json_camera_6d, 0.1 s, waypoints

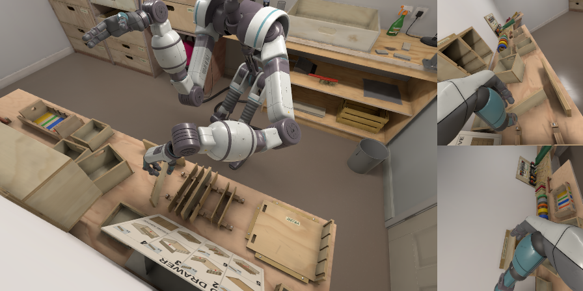R -385 -382 703, -3 72 -69, -96 18 23, 119, tips 21 -14 152, 30 130 154, 6 130 155. L -221 98 821, -3 65 76, 99 12 -6, 24, tips 21 -35 153, 30 -80 155, 6 -80 155. Base. Camera 849, 3 -64 -77
{"right": {"position": [-0.385, -0.382, 0.703], "rotation": [-0.290, -0.669, -0.684, -0.957, 0.180, 0.229], "gripper": 0.119, "thumb": [0.021, -0.014, 0.152], "index": [0.030, 0.130, 0.154], "middle": [0.006, 0.130, 0.155]}, "left": {"position": [-0.221, 0.098, 0.821], "rotation": [0.126, -0.749, 0.651, 0.992, 0.116, -0.059], "gripper": 0.024, "thumb": [0.021, -0.035, 0.153], "index": [0.030, -0.080, 0.155], "middle": [0.006, -0.080, 0.155]}, "base": [0.000, 0.000, 0.000]}

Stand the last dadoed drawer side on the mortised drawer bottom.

{"right": {"position": [-0.385, -0.382, 0.703], "rotation": [-0.292, -0.670, -0.682, -0.956, 0.181, 0.232], "gripper": 0.119, "thumb": [0.021, -0.014, 0.152], "index": [0.030, 0.130, 0.154], "middle": [0.006, 0.130, 0.155]}, "left": {"position": [-0.256, 0.100, 0.847], "rotation": [0.112, -0.766, 0.633, 0.993, 0.105, -0.049], "gripper": 0.024, "thumb": [0.021, -0.036, 0.153], "index": [0.030, -0.081, 0.154], "middle": [0.006, -0.081, 0.155]}, "base": [0.000, 0.000, 0.000]}
